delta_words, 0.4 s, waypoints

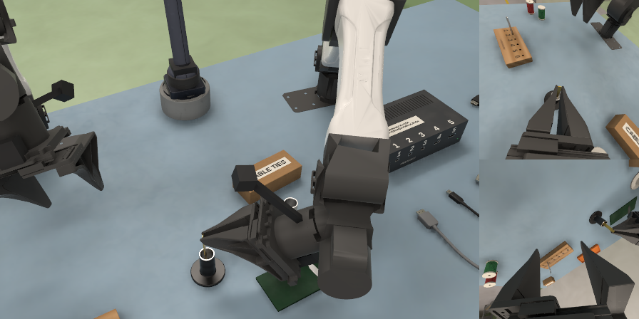R -222 473 439, 32 90 -29, 95 -30 14, 75. L -36 510 392, -82 56 10, 12 0 99, 8. Camera 594, 0 69 73, 100 -1 0

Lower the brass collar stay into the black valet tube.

L right 2 down 18 near 1 tipaway 0 close 5
